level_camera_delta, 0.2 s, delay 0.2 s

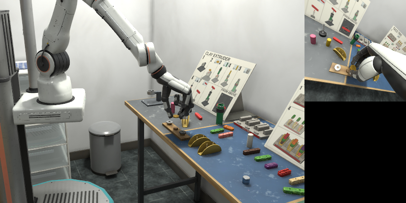R 105 463 1235, 0 100 1, 99 0 16, 21, tips 22 46 177, 34 89 178, 9 88 178, -14 60 83, -31 58 75. Base. Camera 549, 0 32 95, 100 -1 0

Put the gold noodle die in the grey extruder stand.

R495474557499476501490t501507498i499497499m500496498r500501499l500500499
